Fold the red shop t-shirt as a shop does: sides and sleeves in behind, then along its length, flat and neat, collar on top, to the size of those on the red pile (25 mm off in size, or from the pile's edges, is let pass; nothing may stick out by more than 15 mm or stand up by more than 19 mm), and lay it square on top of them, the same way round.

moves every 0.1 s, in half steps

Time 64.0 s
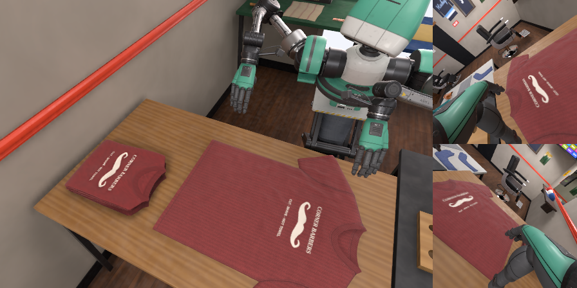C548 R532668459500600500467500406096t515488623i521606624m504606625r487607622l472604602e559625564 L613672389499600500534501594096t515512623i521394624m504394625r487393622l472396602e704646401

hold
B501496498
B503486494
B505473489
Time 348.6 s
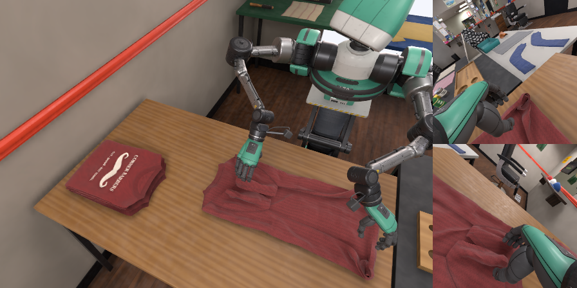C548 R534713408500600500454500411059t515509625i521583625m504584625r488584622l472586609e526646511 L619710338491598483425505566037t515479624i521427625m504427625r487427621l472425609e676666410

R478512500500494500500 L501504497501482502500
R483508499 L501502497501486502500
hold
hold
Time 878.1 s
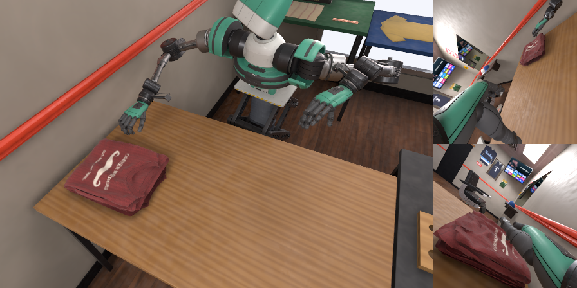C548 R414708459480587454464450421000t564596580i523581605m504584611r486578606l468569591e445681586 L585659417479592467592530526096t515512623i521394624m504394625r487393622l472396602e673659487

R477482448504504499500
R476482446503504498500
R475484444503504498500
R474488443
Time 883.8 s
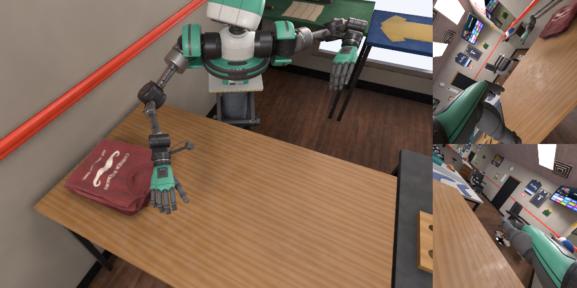C548 R464702369508590457514456411000t564596580i523581605m504584611r486578606l468569591e432684491 L619659471503592461559530575096t515512623i521394624m504394625r487393622l472396602e649659579

hold
hold
hold
hold
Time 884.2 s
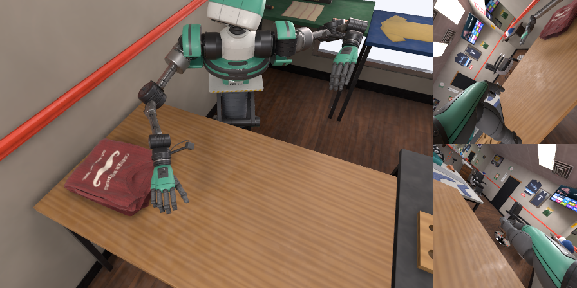C548 R464702369508590456514456411000t564596580i523581605m504584611r486578606l468569591e432684492 L619659471503592461559530575096t515512623i521394624m504394625r487393622l472396602e649659579

hold
hold
R486498504502504499500
R471498510501510497500
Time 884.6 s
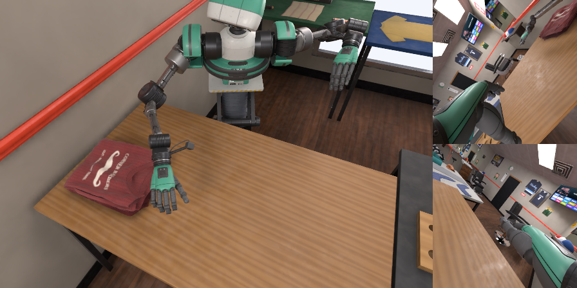C548 R463702369508590457513456411000t564596580i523581605m504584611r486578606l468569591e432684492 L619659471503592461559530575096t515512623i521394624m504394625r487393622l472396602e649659579

R461500514501512497500
R457502514502514496500
R453500516502514496500
R449502517503514498500
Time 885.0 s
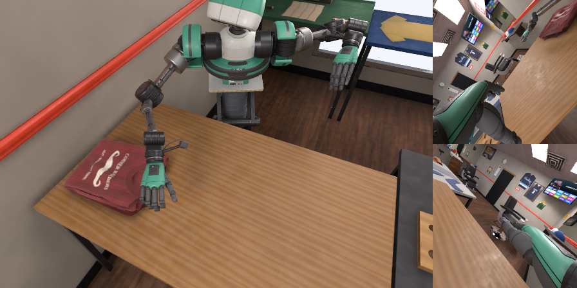C548 R454703372506590457504457410000t564596580i523581605m504584611r486578606l468569591e428685496 L619659471503592461559530575096t515512623i521394624m504394625r487393622l472396602e649659579

R446502516502516496500
R443504519504516495500
R441504520504516495500
R438504519502516496500
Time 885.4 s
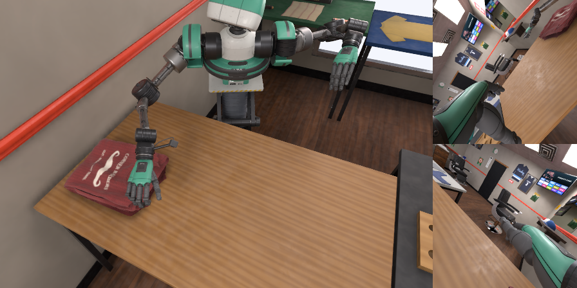C548 R442703376504591459492459409000t564596580i523581605m504584611r486578606l468569591e424685500 L619659471503592461559530575096t515512623i521394624m504394625r487393622l472396602e649659579

R437508520502514496500
R434506520502514496500
R432506521502512496500e475490524
R431508522502510496500e474488527
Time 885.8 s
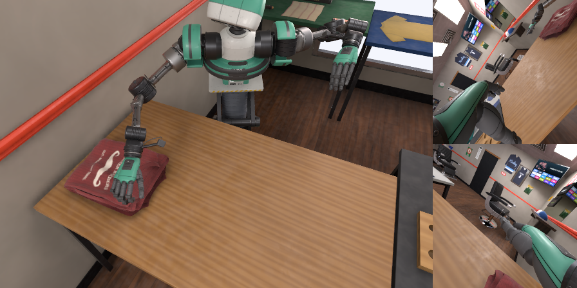C548 R428705380503591460482461410000t564596580i523581605m504584611r486578606l468569591e419684505 L619659471503592461559530575096t515512623i521394624m504394625r487393622l472396602e649659579

R431508522502508496500
R431510522499506496500
R428512521499506496500
R428514521499504496500
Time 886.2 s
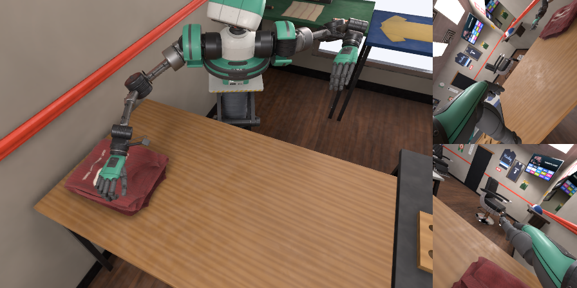C548 R414707385504591460476462411000t564596580i523581605m504584611r486578606l468569591e414683510 L619659471503592461559530575096t515512623i521394624m504394625r487393622l472396602e649659579

R429516520499504496500
R429516520
R431520519499502496500
R433522518499502496500
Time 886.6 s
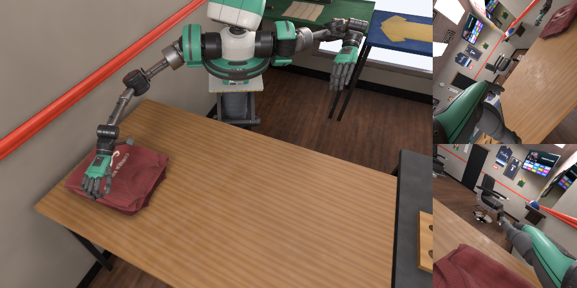C548 R399711389506591459473462412000t564596580i523581605m504584611r486578606l468569591e412682514 L619659471503592461559530575096t515512623i521394624m504394625r487393622l472396602e649659579

R436524519499502496500
R437524518
R442526517499502498500
R448526515499502498500
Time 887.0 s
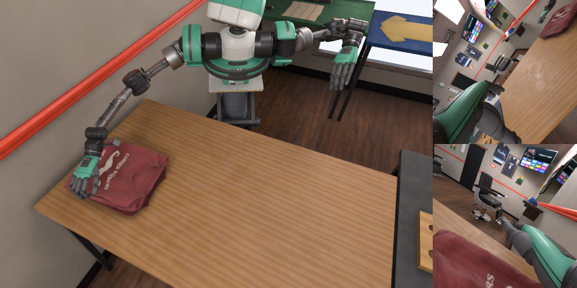C548 R386716392507591458471462412000t564596580i523581605m504584611r486578606l468569591e411682515 L619659471503592461559530575096t515512623i521394624m504394625r487393622l472396602e649659579

R453526516
R458526516
R464526514
R467528512
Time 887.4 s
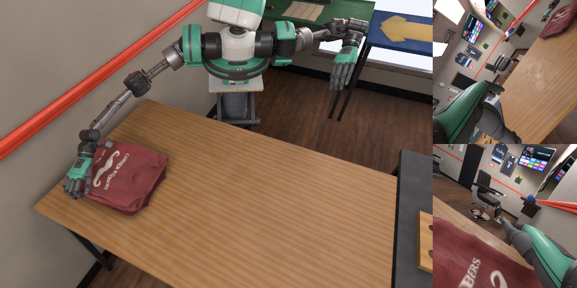C548 R377721395508590458471462412000t564596580i523581605m504584611r486578606l468569591e413684514 L619659471503592461559530575096t515512623i521394624m504394625r487393622l472396602e649659579

R472528512
R478526510
R486516507
hold
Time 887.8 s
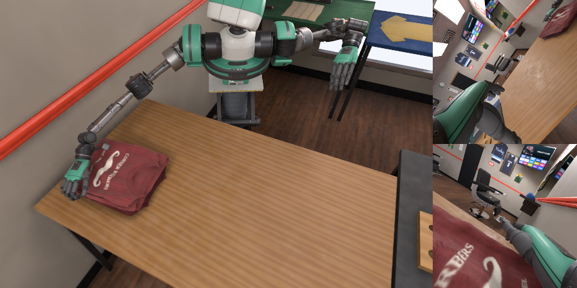C548 R372726397508590458471462412000t564596580i523581605m504584611r486578606l468569591e414685512 L619659471503592461559530575096t515512623i521394624m504394625r487393622l472396602e649659579

hold
hold
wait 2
R500502500
R500506500502500499500
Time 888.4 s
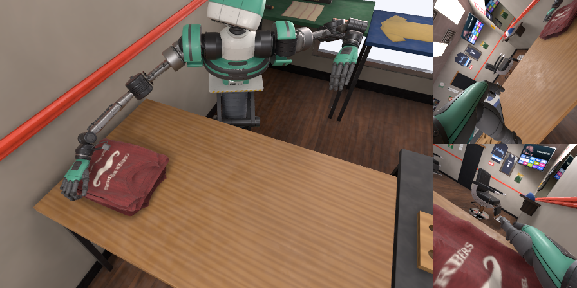C548 R372727397507590458471462412000t564596580i523581605m504584611r486578606l468569591e414685512 L619659471503592461559530575096t515512623i521394624m504394625r487393622l472396602e649659579

R500512500502498499500
R500514500
R500514500
R500514500
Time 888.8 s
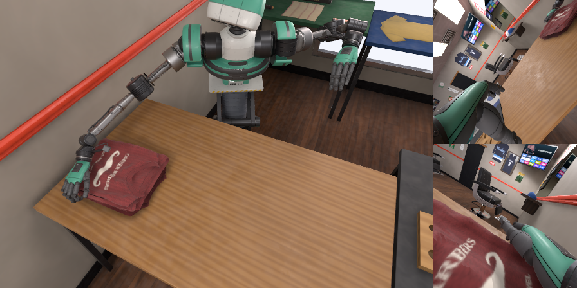C548 R372730397508591459471462412000t564596580i523581605m504584611r486578606l468569591e416686510 L619659471503592461559530575096t515512623i521394624m504394625r487393622l472396602e649659579

R498512501500498500500
R498510501
R500506500
hold
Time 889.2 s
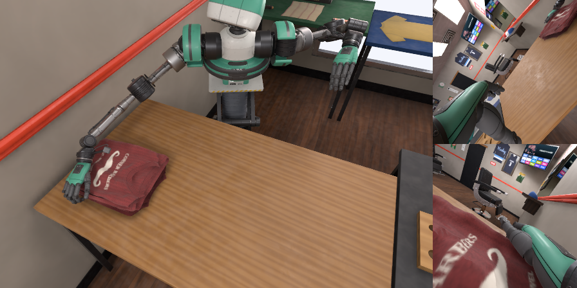C548 R372731397509591459472462412000t564596580i523581605m504584611r486578606l468569591e417686508 L619659471503592461559530575096t515512623i521394624m504394625r487393622l472396602e649659579

hold
hold
R499498503
R501500504
R502500506500498500500
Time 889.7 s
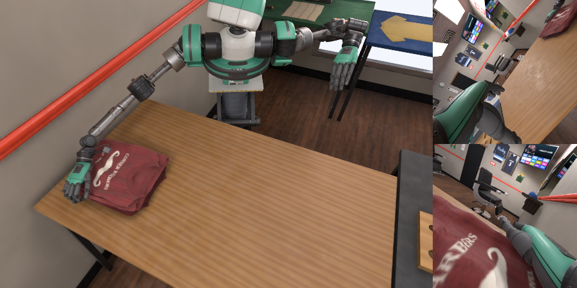C548 R372732397509591459472463412000t564596580i523581605m504584611r486578606l468569591e417686509 L619659471503592461559530575096t515512623i521394624m504394625r487393622l472396602e649659579

R503500508
R503498508
R501500509500498500500
R501500509
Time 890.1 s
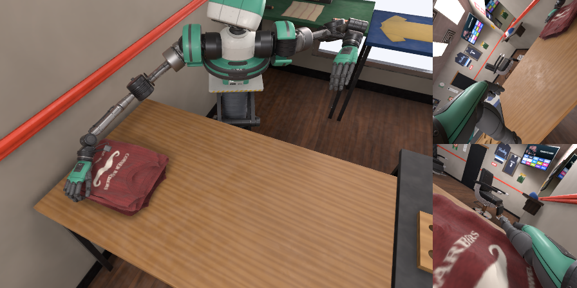C548 R372731399509591459473462411000t564596580i523581605m504584611r486578606l468569591e415687512 L619659471503592461559530575096t515512623i521394624m504394625r487393622l472396602e649659579

R503500508
R504500509500498500500
R502498511
R502498511500498500500
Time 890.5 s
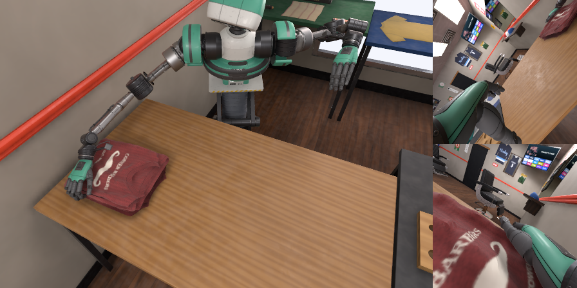C548 R373731401509591459474462411000t564596580i523581605m504584611r486578606l468569591e414687515 L619659471503592461559530575096t515512623i521394624m504394625r487393622l472396602e649659579

R503498508
R503502508500498500500
R501500509
R501500509500498500500
